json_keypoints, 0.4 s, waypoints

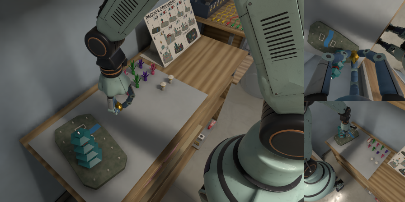R 428 96 994, 0 -1 -100, -99 10 0, 18, tips 0 -17 146, 15 8 145, -15 8 146. Base. Camera 73 374 1516, 40 -52 -75, -79 -61 0
{"arm": {"points": [427.6, 96.4, 1114.3, 446.9, 93.8, 994.3, 408.8, 97.7, 994.2], "thumb": [0.0, -17.3, 145.8], "index": [14.7, 8.4, 145.5], "middle": [-15.0, 8.2, 145.8]}, "base": [0.0, 0.0, 0.000]}

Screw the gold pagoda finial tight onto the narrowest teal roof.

{"arm": {"points": [455.3, 203.4, 1131.2, 466.9, 205.4, 1011.2, 443.6, 201.5, 1011.2], "thumb": [0.0, -5.0, 139.9], "index": [0.9, -1.2, 136.9], "middle": [-1.8, -1.3, 137.8]}, "base": [-0.1, 0.0, 0.000]}
